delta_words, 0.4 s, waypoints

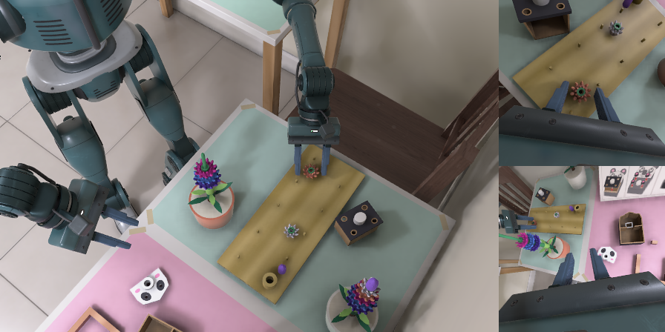R -229 816 319, 61 79 0, -27 21 -94, 30. L 123 1009 548, -1 84 -55, -100 0 2, 49. Camera 1041, -2 88 48, 100 2 0

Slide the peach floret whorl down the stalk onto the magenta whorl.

R right 0 tipaway 0 L tipaway 0 close 15
